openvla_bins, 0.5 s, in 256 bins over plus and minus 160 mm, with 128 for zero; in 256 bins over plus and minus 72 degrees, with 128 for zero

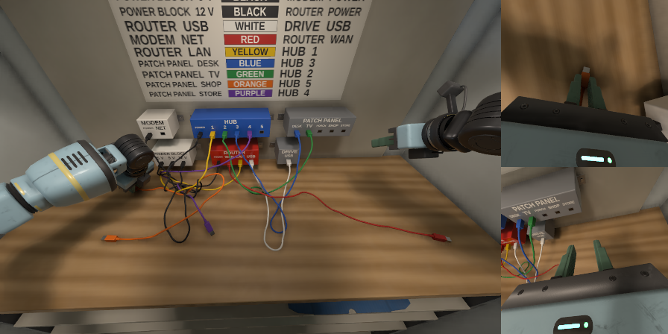R 350 -63 468, -8 -1 100, 100 -5 8, 34. L -403 69 622, -46 53 71, 38 -61 70, 14. Base. Head 0 40. Camera 476, 0 -76 -64

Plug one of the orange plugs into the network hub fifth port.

128 128 128 128 128 128 78 165 85 73 128 128 128 0 128 128 128 128 128
